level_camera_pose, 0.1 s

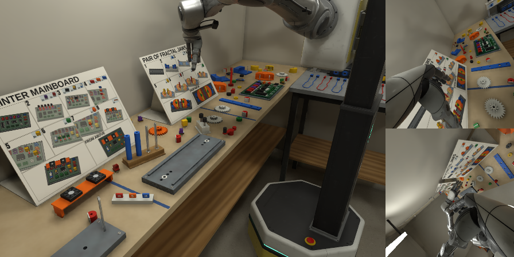R 205 -35 1426, -37 -51 -78, -42 84 -35, 104, tips 9 -10 133, 25 112 135, 6 113 135, -11 113 131. L 11 290 1155, 0 100 0, -4 0 -100, 104, tips 9 10 133, 25 -112 135, 6 -113 135, -11 -113 131. Base. Camera 533, 0 45 89, 100 0 0
R551491607463449422458584465104t500500500i500500500m500500500r500500500 L503572539500600500496500400104t500500500i500500500m500500500r500500500 B500500500

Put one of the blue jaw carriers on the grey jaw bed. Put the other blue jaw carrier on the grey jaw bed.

R545485628436431466471563428104 L503572539499600500496500400104
